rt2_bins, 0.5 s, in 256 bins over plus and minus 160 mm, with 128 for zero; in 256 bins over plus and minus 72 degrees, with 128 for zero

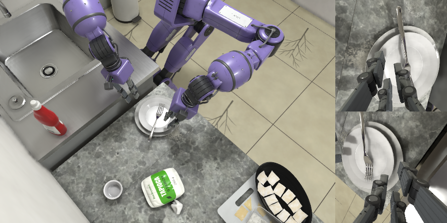R 438 350 117, -18 35 -92, 41 -82 -39, 12. L 371 512 81, 33 -21 -92, 55 -75 37, 12. Camera 660 854 1044, -28 -35 -90, -81 58 3

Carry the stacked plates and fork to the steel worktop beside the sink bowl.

0 128 128 128 128 128 128 230 78 161 115 83 106 126 231
